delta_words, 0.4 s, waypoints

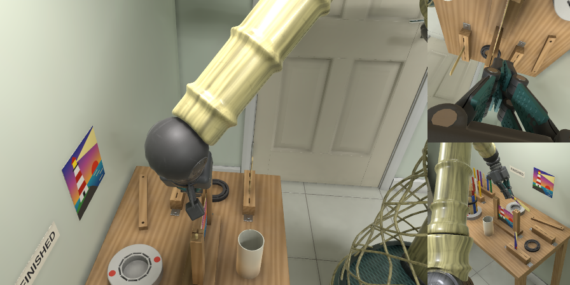R -37 469 492, 5 82 57, -100 0 9, 0. Base. Camera 691, 0 60 80, 100 0 0

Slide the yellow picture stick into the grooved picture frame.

R right 8 down 44 near 8 tipaway 10 tipright 1 close 1 B500500500
